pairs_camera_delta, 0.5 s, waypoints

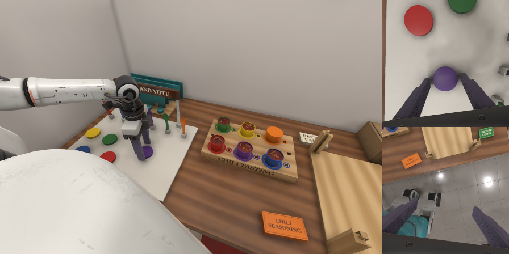R 340 160 33, 0 74 67, 74 46 -50, 128. L -179 85 639, 0 74 67, 5 -67 74, 72. Base. Head 43 42. Camera 527, 0 -74 -67

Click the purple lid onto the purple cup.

R: position x=+0 y=-1 z=+1 | L: position x=+0 y=+7 z=+6 rotation rx=+0.2 ry=+0.6 rz=-0.6 grip=-20 | base forward=+0 left=+0 turn_left=+0.0
